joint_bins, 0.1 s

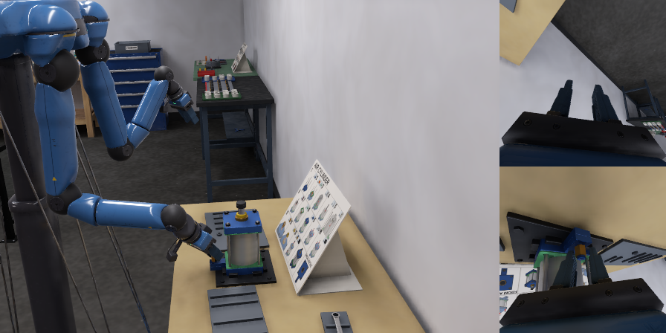R joints 10 -11 98 34 -64 -61, 461 -169 57, 48 43 -77, -66 75 1, 25. L joints 40 4 140 0 -113 0, 382 468 334, 39 34 -86, -64 77 0, 37. Torso joints 845. Base. Camera 504 -1656 843, 5 95 -32, 100 -6 -3

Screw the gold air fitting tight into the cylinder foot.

132 136 121 132 112 108 69 128 128 128 128 128 128 100 128 128 128 128
